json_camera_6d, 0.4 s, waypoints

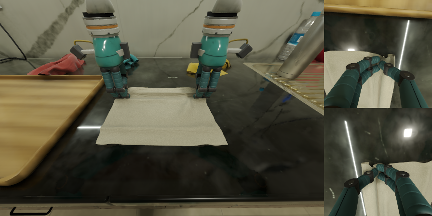R 114 -45 324, 1 74 67, 0 67 -74, 0, tips 0 -8 147, 12 4 147, -12 5 147. L -115 -43 323, 2 74 67, 1 -67 74, 0, tips 0 10 145, 12 -4 146, -12 -2 147. Base. Head 0 42. Camera 1052, 0 -74 -67
{"right": {"position": [0.114, -0.045, 0.324], "rotation": [1.000, -0.005, -0.009, -0.003, 0.675, -0.738], "gripper": 0.000, "thumb": [0.000, -0.008, 0.147], "index": [0.012, 0.004, 0.147], "middle": [-0.012, 0.005, 0.147]}, "left": {"position": [-0.115, -0.043, 0.323], "rotation": [-1.000, 0.007, 0.016, 0.007, -0.674, 0.739], "gripper": 0.000, "thumb": [0.000, 0.010, 0.145], "index": [0.012, -0.004, 0.146], "middle": [-0.012, -0.002, 0.147]}, "base": [0.000, 0.000, 0.000], "head": [-0.001, 0.734]}

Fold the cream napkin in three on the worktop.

{"right": {"position": [0.114, -0.068, 0.304], "rotation": [1.000, -0.007, -0.010, -0.003, 0.671, -0.742], "gripper": 0.001, "thumb": [0.000, 0.018, 0.132], "index": [0.012, -0.014, 0.137], "middle": [-0.012, -0.013, 0.137]}, "left": {"position": [-0.117, -0.067, 0.303], "rotation": [-1.000, 0.000, 0.010, 0.008, -0.672, 0.741], "gripper": 0.000, "thumb": [0.000, -0.012, 0.134], "index": [0.012, 0.012, 0.138], "middle": [-0.012, 0.015, 0.137]}, "base": [0.000, 0.000, 0.000], "head": [0.000, 0.734]}
